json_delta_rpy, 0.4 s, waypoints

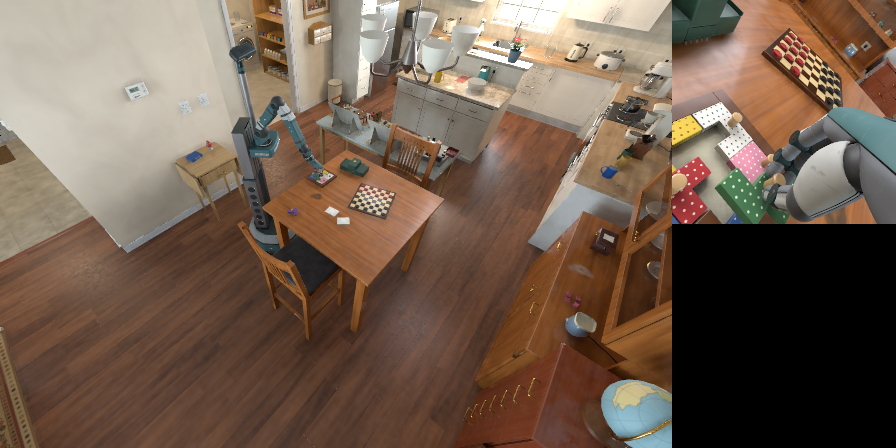R 521 -211 80, 0 0 -100, 89 -45 0, 5, tips 15 38 124, 24 58 125, 7 57 125. Base. Camera 741 -1996 1535, -3 65 -76, 100 5 1

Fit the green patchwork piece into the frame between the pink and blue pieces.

{"arm": {"position": {"x": 6.8, "y": 9.1, "z": -2.2}, "rotation": {"roll": -0.2, "pitch": -0.5, "yaw": 1.0}, "grip": 0.00, "thumb": {"thumb_x": 0.1, "thumb_y": 3.9, "thumb_z": -1.2}, "index": {"index_x": -0.5, "index_y": -2.1, "index_z": -0.6}, "middle": {"middle_x": -0.1, "middle_y": -1.7, "middle_z": -0.8}}}
